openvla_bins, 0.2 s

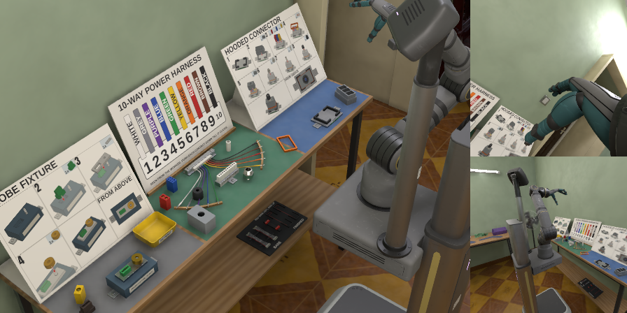R 321 -343 1677, -45 22 86, -42 -91 1, 81, tips 13 -10 103, 18 89 104, 3 90 105. Base. Camera 1372, -2 -77 -64

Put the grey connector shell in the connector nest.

106 114 146 126 163 143 255 128 128 128 128 128 128 128 128 128 128 128 128
